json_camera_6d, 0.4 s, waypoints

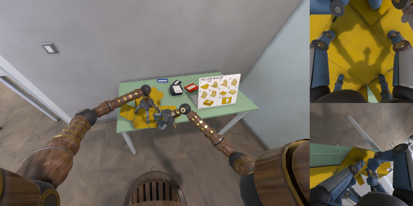R 23 166 903, -68 43 59, -73 -50 -47, 13, tips 0 1 179, 34 0 132, 0 34 132, -34 0 132. L -69 90 985, 0 66 75, 7 75 -66, 195, tips 0 110 179, 110 0 179, 0 -110 178, -110 0 179. Base. Camera 817, 0 -66 -75
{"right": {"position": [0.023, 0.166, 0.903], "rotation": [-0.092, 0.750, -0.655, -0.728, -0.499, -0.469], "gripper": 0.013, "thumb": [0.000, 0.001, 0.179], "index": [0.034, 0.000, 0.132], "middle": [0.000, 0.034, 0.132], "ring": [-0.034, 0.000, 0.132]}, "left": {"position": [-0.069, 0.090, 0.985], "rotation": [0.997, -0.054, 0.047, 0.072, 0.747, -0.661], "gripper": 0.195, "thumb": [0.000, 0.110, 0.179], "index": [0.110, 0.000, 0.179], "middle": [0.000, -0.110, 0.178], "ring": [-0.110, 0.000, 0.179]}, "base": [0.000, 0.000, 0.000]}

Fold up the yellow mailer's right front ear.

{"right": {"position": [0.022, 0.168, 0.907], "rotation": [-0.094, 0.751, -0.654, -0.728, -0.500, -0.469], "gripper": 0.010, "thumb": [0.000, 0.004, 0.176], "index": [0.034, 0.000, 0.132], "middle": [0.000, 0.034, 0.132], "ring": [-0.035, 0.000, 0.132]}, "left": {"position": [-0.069, 0.104, 0.998], "rotation": [0.997, -0.047, 0.055, 0.072, 0.749, -0.658], "gripper": 0.185, "thumb": [0.000, 0.103, 0.181], "index": [0.104, -0.001, 0.181], "middle": [0.002, -0.104, 0.181], "ring": [-0.105, -0.001, 0.181]}, "base": [0.000, 0.000, 0.000]}
